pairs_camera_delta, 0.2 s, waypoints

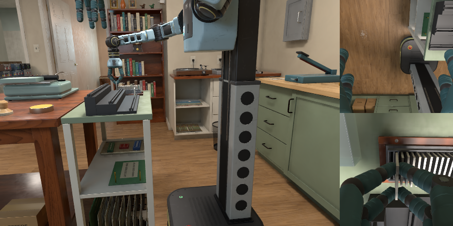R -309 -182 1286, 4 97 23, 99 -7 12, 0, tips 19 -5 130, 19 8 130, -19 6 131, -19 -6 130. L -218 -263 632, 3 97 24, -10 -24 97, 112, tips 19 66 131, 19 -66 131, -19 -66 131, -19 66 131. Base. Camera 1005, -2 -97 -24

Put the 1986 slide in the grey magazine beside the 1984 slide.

R: position x=+1 y=+9 z=+3 rotation rx=+0.0 ry=+0.0 rz=+0.1 thumb thumb_x=+0 thumb_y=+21 thumb_z=-12 index index_x=+0 index_y=-33 index_z=-24 middle middle_x=+0 middle_y=-34 middle_z=-25 ring ring_x=+0 ring_y=+32 ring_z=-24 | L: position x=+0 y=+0 z=-1 rotation rx=+0.0 ry=+0.0 rz=+0.1 | base forward=+0 left=+0 turn_left=+0.0
